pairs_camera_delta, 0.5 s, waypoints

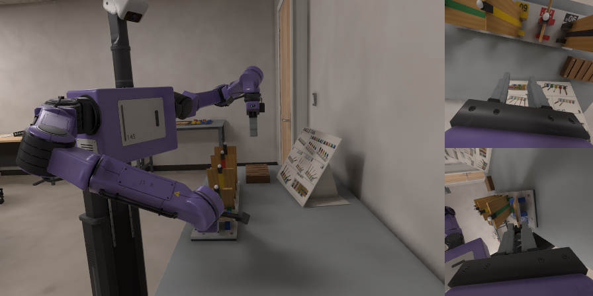R -26 190 849, 9 30 95, 0 95 -30, 15. L 122 -61 1206, 5 98 19, 8 -19 98, 38. Base. Camera 472, -5 -98 -19

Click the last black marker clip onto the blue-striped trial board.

R: position x=+1 y=+2 z=+7 grip=-15 | L: position x=+0 y=+0 z=+0
